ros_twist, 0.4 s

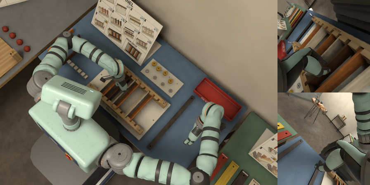R 362 -401 1048, 0 1 -100, -100 0 0, 35, tips 13 15 104, 18 63 105, 3 63 106. L 359 60 880, 0 33 -94, -1 94 33, 5, tips 12 -27 104, 13 -52 105, 6 -37 60. Base. Camera 6 -306 2305, 27 18 -95, 67 -74 5

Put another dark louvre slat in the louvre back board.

right_twist: {linear: {x: 0.000, y: -0.001, z: 0.000}, angular: {x: 0.00, y: 0.00, z: 0.00}}
right_gripper: {position: 0.035}
right_thumb: {thumb_x: 0.000, thumb_y: 0.000, thumb_z: 0.000}
right_index: {index_x: 0.000, index_y: 0.000, index_z: 0.000}
right_middle: {middle_x: 0.000, middle_y: 0.000, middle_z: 0.000}
left_twist: {linear: {x: -0.001, y: 0.012, z: 0.106}, angular: {x: -0.63, y: 0.00, z: 0.00}}
left_gripper: {position: 0.005}
left_thumb: {thumb_x: 0.000, thumb_y: 0.000, thumb_z: 0.000}
left_index: {index_x: 0.000, index_y: 0.000, index_z: 0.000}
left_middle: {middle_x: 0.000, middle_y: -0.001, middle_z: 0.004}
cmd_vel: {linear: {x: 0.000, y: 0.000}, angular: {z: 0.000}}
